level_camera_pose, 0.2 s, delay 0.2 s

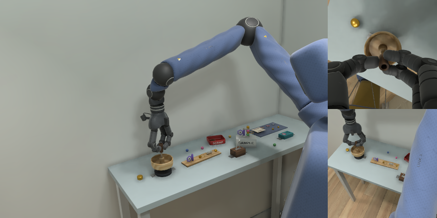R -57 537 1102, -1 100 0, 52 0 85, 4, tips 0 -16 158, 15 11 159, -15 10 159. Camera 1505, -3 30 95, 100 8 0
R486634526499600500552500585004t500500500i500500500m500500500

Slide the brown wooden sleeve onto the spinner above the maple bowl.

R485641526499600500552500585000t500505498i500494497m500497499
